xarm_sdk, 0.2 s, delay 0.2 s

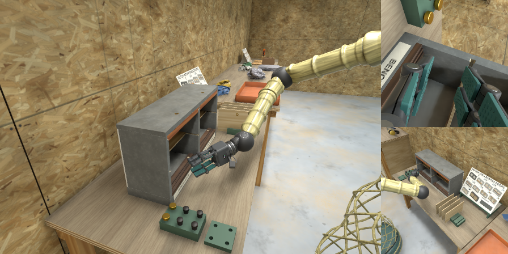R 802 -42 138, 81 53 -26, 22 14 97, 40. Base. Camera 700 654 632, 15 -90 -42, -99 -16 -1
arm.set_servo_cartesian([802.1, -42.1, 137.8, 105.0, -0.2, 123.2])
arm.set_gripper_position(302)
base.move(0.0, 0.0, 0.0)

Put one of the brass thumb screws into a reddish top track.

arm.set_servo_cartesian([801.1, -8.6, 115.9, 113.5, -2.4, 139.7])
